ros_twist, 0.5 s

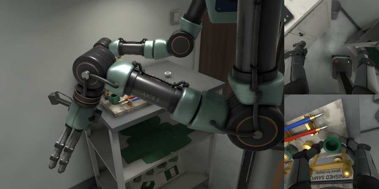R 495 -222 62, -6 -8 -100, 86 50 -9, 37, tips 0 -27 145, 12 26 146, -12 28 147. L 431 241 171, 42 0 -91, 0 -100 0, 126, tips 0 75 145, 12 -74 147, -12 -74 147. Base. Camera 138 626 534, 23 -86 -46, -97 -22 -6

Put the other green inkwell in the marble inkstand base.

right_twist: {linear: {x: -0.004, y: -0.003, z: -0.017}, angular: {x: 0.12, y: -0.12, z: 0.00}}
right_gripper: {position: 0.022}
right_thumb: {thumb_x: 0.000, thumb_y: 0.000, thumb_z: 0.000}
right_index: {index_x: 0.000, index_y: 0.000, index_z: 0.000}
right_middle: {middle_x: 0.000, middle_y: 0.000, middle_z: 0.000}
left_twist: {linear: {x: 0.000, y: 0.000, z: 0.000}, angular: {x: 0.00, y: 0.00, z: 0.00}}
left_gripper: {position: 0.126}
left_thumb: {thumb_x: 0.000, thumb_y: 0.000, thumb_z: 0.000}
left_index: {index_x: 0.000, index_y: 0.000, index_z: 0.000}
left_middle: {middle_x: 0.000, middle_y: 0.000, middle_z: 0.000}
cmd_vel: {linear: {x: 0.000, y: 0.000}, angular: {z: 0.000}}
